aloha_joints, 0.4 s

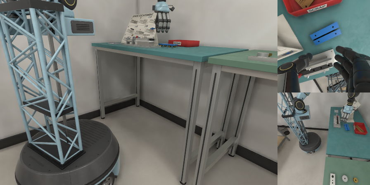R joints -14 45 -59 102 44 60 71, 649 -293 976, 0 0 -100, -67 -74 0, 72, tips 0 -48 176, 30 46 178, 0 46 178, -30 46 178. Torso joints 480. Base. Camera -510 -825 951, 80 49 -35, 53 -85 1
[-0.249, 0.781, -1.025, 1.779, 0.768, 1.046, 1.242, 0.47, 0.000, -0.048, 0.176, 0.030, 0.046, 0.178, 0.000, 0.046, 0.178, -0.030, 0.046, 0.178, 0.480, 0.000, 0.000, 0.000]

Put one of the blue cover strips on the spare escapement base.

[-0.081, 0.819, -0.865, 1.677, 0.727, 0.993, 0.784, 0.48, 0.000, -0.049, 0.176, 0.030, 0.046, 0.178, 0.000, 0.046, 0.178, -0.030, 0.046, 0.178, 0.481, 0.000, 0.000, 0.000]
